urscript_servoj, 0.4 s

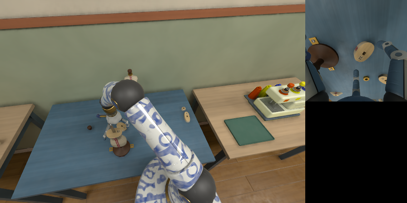R joints -38 50 -3 90 3 40 74, 479 302 55, 0 0 -100, 77 -64 0, 142, tips 0 -111 127, 55 32 147, -55 32 147. Torso joints 542. Base. Camera 17 139 803, 65 -10 -76, -15 -99 0
servoj([-0.6594, 0.8709, -0.0496, 1.5736, 0.0560, 0.7005, 1.2840])
rq_move(0)
set_thumb([0.000, -0.111, 0.127])
set_index([0.055, 0.032, 0.147])
set_middle([-0.055, 0.032, 0.147])
set_torso([0.542])
set_base([0.000, 0.000, 0.0000])

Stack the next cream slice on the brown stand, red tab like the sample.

servoj([-0.6542, 0.8777, -0.0479, 1.5767, 0.0573, 0.6899, 1.2783])
set_index([0.056, 0.032, 0.147])
set_base([0.000, 0.000, -0.0001])
